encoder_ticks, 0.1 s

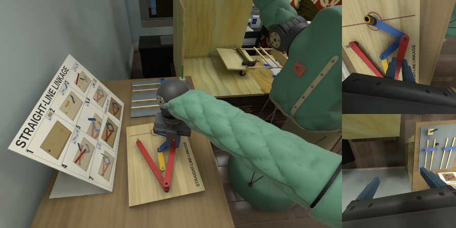R joints -18 125 26 100 124 -88 23, 685 -510 321, 0 0 -100, 0 100 0, 110. L joints 106 38 -105 106 -79 82 -49, 748 111 68, 0 1 -100, -91 41 0, 17. Torso joints 477. Camera 845 466 576, -17 -69 -71, -97 26 -1
1846,3476,2345,3181,3455,1045,2307,110,3258,2483,856,3258,1144,2983,1496,17,477

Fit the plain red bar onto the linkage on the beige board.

1847,3476,2344,3181,3455,1045,2307,110,3255,2483,855,3258,1141,2981,1496,0,477
